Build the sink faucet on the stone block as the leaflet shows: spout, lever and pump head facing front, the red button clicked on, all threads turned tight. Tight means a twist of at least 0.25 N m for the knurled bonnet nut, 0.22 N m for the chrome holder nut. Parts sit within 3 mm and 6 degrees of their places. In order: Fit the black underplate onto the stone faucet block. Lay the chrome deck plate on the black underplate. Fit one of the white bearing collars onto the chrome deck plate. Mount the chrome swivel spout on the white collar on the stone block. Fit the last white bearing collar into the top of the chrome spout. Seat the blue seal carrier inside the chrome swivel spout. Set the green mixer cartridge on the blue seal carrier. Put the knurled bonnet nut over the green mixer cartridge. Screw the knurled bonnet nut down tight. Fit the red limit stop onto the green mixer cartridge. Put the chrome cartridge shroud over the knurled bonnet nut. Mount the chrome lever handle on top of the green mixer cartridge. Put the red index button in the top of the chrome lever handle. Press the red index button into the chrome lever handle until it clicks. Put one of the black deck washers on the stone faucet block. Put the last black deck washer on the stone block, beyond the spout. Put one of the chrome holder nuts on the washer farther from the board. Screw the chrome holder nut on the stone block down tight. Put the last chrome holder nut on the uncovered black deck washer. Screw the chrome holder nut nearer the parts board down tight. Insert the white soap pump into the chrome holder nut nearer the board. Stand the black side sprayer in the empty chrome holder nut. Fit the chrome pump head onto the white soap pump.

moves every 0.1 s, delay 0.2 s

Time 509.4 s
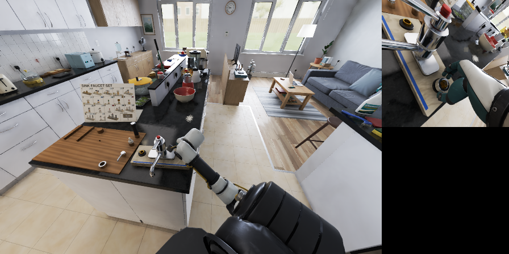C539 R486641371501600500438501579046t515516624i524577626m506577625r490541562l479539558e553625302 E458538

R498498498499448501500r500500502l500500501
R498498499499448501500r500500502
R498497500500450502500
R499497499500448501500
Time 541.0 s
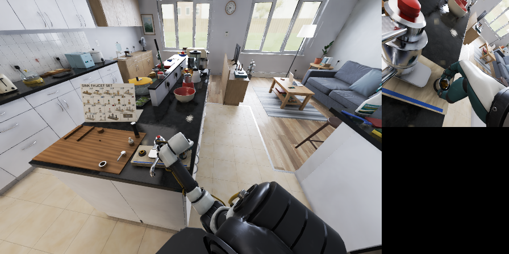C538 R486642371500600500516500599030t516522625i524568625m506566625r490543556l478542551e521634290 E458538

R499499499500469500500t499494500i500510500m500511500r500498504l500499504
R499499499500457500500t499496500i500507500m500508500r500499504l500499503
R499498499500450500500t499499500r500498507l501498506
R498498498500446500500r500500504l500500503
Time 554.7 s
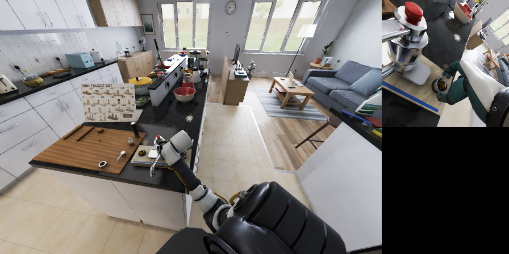C539 R486638371500600500506500600050t515514624i523579626m506580625r490540566l478539560e523634292 E458538

R477472536500486500500
R474472540500485500500
R474472540500484500500
R474474537501484501500
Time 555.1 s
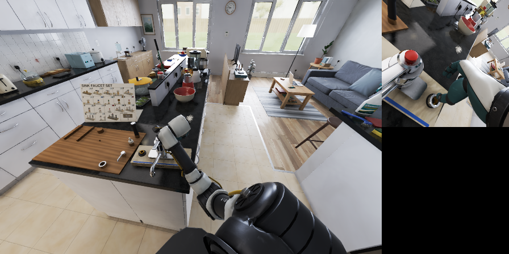C539 R480626382500600500491500600052t515513624i523580626m507580625r490540566l478539560e517627306 E458538

R476475535501485501500
R481480527501489501500
R487484519501492500500
R493491510
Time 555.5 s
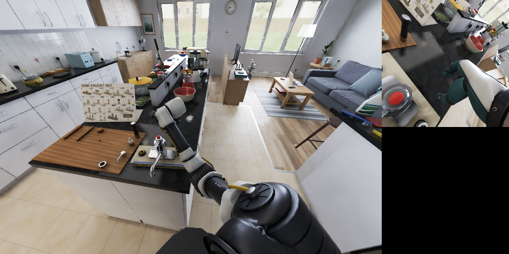C539 R469615399500600499467501595052t515513624i523580626m507580625r490540566l478539560e508613322 E458538

hold
hold
hold
hold
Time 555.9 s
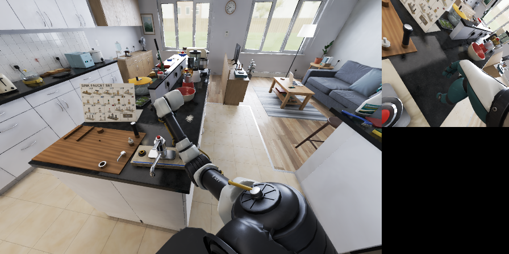C539 R466612403501600500463501593052t515513624i523580626m507580625r490540566l478539560e506610324 E458538

hold
R499499498500499500500 B501503498
B504508495
B507514491
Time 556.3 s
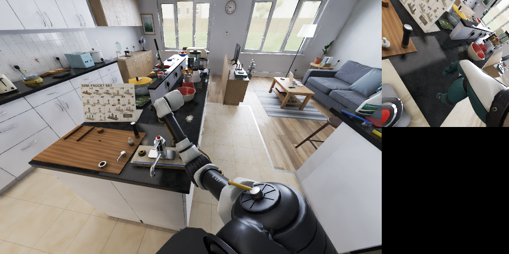C539 R466612403500600500463500593052t515513624i523580626m507580625r490540566l478539560e506610324 E458538

B509521487
B512527484
B515532481
B518536477
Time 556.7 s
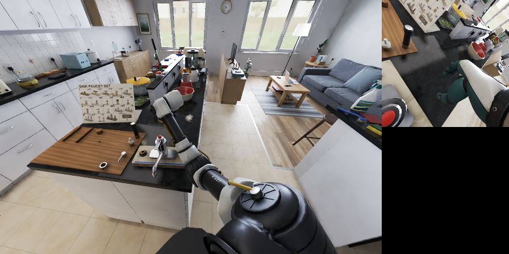C539 R465613403500600500462500592052t515513624i523580626m507580625r490540566l478539560e505610324 E458538

B520542474
B522546471
B524549469
B526553467
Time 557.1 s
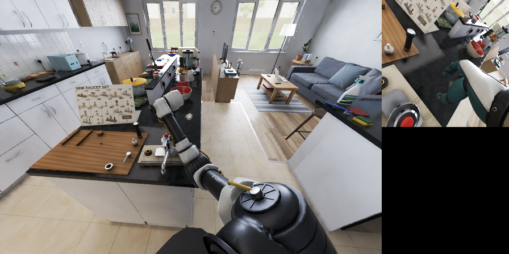C539 R465613403500600500462500592052t515513624i523580626m507580625r490540566l478539560e506610324 E458538

B528558464
B529559463
R499498499 B530561461
B531563460
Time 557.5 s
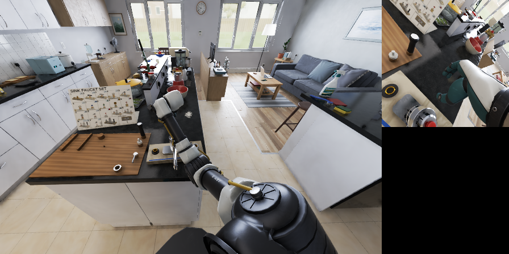C539 R466613403500600500462500592052t515513624i523580626m507580625r490540566l478539560e507610325 E458538

B533566459
B533566459
B532565459
B532565459
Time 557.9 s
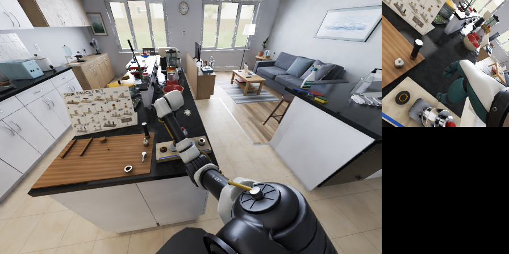C539 R466612404500600500462500592052t515513624i523580626m507580625r490540566l478539560e508610326 E458538

B531564460
B531563460
B530561462
B529559463
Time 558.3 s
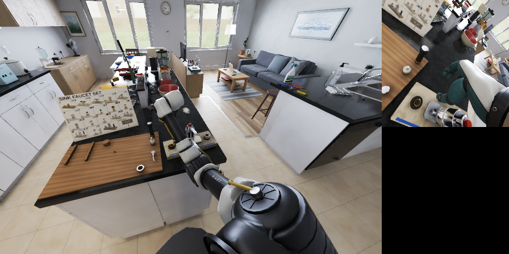C539 R466613404500600500462500592052t515513624i523580626m507580625r490540566l478539560e508610326 E458538

B527554466
B525552467
B523548470
B521543473
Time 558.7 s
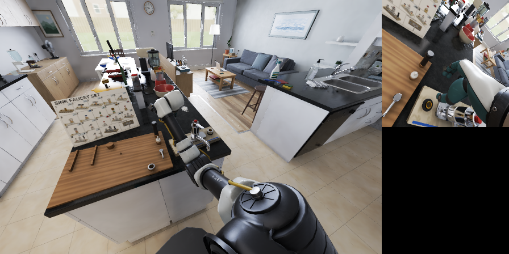C538 R466613404500600500462500592052t515513624i523580626m507580625r490540566l478539560e509610326 E458538

B519538476
B516533479
B513529482
B510523486
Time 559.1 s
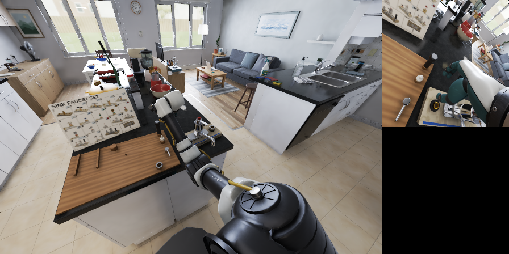C539 R467613404500600500462500592052t515513624i523580626m507580625r490540566l478539560e508610325 E458538

B508517489
B505511493
B502505497
hold
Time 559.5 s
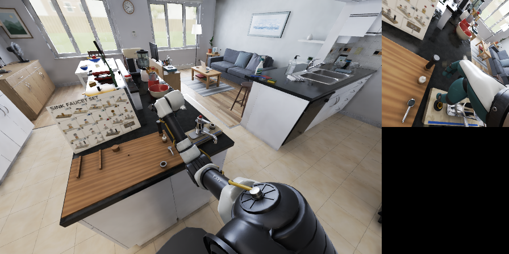C538 R467612404500600500462500592052t515513624i523580626m507580625r490540566l478539560e508610325 E458538

hold
hold
hold
R497503488500496500500
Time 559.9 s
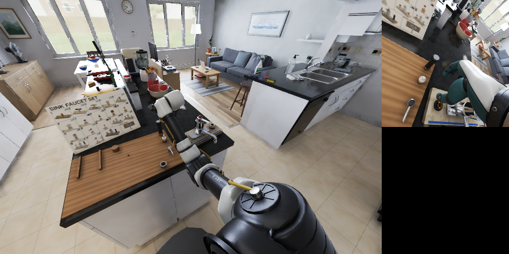C539 R466613404500600500462500592052t515513624i523580626m507580625r490540566l478539560e506610324 E458538

R496509477500492500500
R495517466500488500500
R494520459500485500500
R494523454500483500500
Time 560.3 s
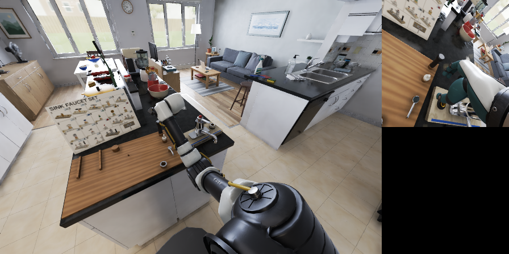C539 R465615398500600500455500590052t515513624i523580626m507580625r490540566l478539560e508613322 E458538

R493523453500482500500
R492524452500482500500
R492523454499483500500
R493523455499484500500
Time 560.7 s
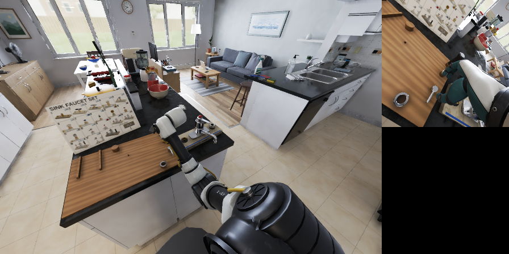C539 R462627378500600501433500574052t515513624i523580626m507580625r490540566l478539560e513626307 E458538

R494521458500484500500
R495517466500487500500
R496511476499491500500
R497505487
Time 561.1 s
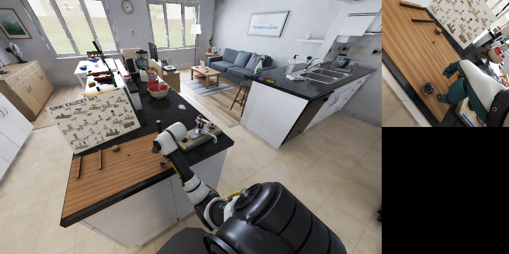C539 R460635363500600501420500560052t515513624i523580626m507580625r490540566l478539560e515631297 E458538

hold
R500499499500500500500
hold
hold
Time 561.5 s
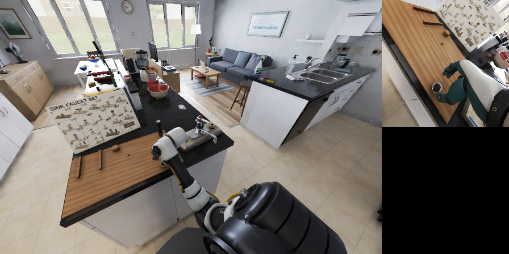C539 R459637359500600500417500555052t515513624i523580626m507580625r490540566l478539560e515633292 E458538

R500508498
R501517498
R501522498500499501500
R501520499
